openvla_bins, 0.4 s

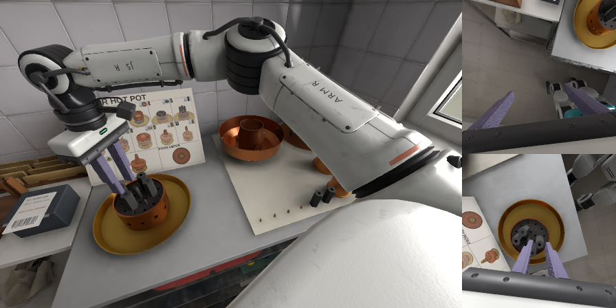R -266 70 436, 0 77 64, -19 63 -75, 31. L -390 227 101, 0 77 64, 77 -41 49, 128. Base. Head -40 40. Camera 1368, 0 -77 -64

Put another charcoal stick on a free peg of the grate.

185 119 128 128 105 109 74 128 128 128 128 128 128 255 128 128 128 128 128
